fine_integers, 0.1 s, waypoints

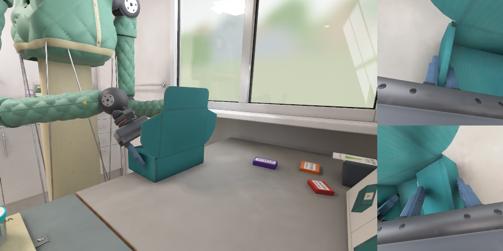R 606 -6 807, 52 28 -81, -4 -94 -35, 62. L 616 200 766, 53 -1 -85, -4 -100 -1, 9. Base. Camera 1059 -353 1004, -64 75 -17, 76 65 2
60600,-551,80720,-27051,1958,-7438,6224,61621,19993,76619,30216,-612,8574,901,0,0,0

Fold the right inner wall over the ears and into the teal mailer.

60660,-268,79629,-27992,1527,-7573,6171,61727,19744,76693,30059,-719,8906,0,-7,22,-2
